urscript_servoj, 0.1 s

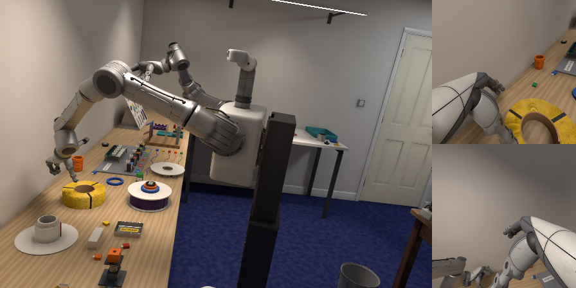R joints 73 59 -19 119 -113 86 -82, 562 -88 1343, 30 70 -65, 95 -28 14, 104, tips 9 -10 133, 26 112 135, 7 113 135, -11 43 72. L joints 110 32 -147 75 -132 -13 -57, 734 126 925, -10 -35 -93, -97 23 2, 103, tips 9 9 133, 26 -111 135, 7 -111 135, -11 -44 71. Torso joints 741. Base. Camera -79 1259 1513, 16 -95 -27, -97 -21 14
servoj([1.2821, 1.0277, -0.3307, 2.0813, -1.9794, 1.4946, -1.4395]) # right
rq_move(0) # right
set_thumb([0.009, -0.010, 0.133]) # right
set_index([0.026, 0.112, 0.135]) # right
set_middle([0.007, 0.113, 0.135]) # right
set_ring([-0.011, 0.043, 0.072]) # right
servoj([1.9218, 0.5635, -2.5650, 1.3169, -2.3005, -0.2215, -0.9935]) # left
rq_move(1) # left
set_thumb([0.009, 0.009, 0.133]) # left
set_index([0.026, -0.111, 0.135]) # left
set_middle([0.007, -0.111, 0.135]) # left
set_ring([-0.011, -0.044, 0.071]) # left
set_torso([0.741])
set_base([0.000, 0.000, 0.0000])

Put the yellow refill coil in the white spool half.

servoj([1.2269, 0.9780, -0.3936, 2.0357, -2.0075, 1.4319, -1.5024]) # right
servoj([1.9400, 0.6216, -2.5689, 1.3672, -2.2961, -0.2022, -0.9821]) # left
rq_move(0) # left
set_thumb([0.009, 0.010, 0.133]) # left
set_index([0.026, -0.112, 0.135]) # left
set_middle([0.007, -0.113, 0.136]) # left
set_ring([-0.011, -0.043, 0.071]) # left
set_base([0.000, 0.000, 0.0001])
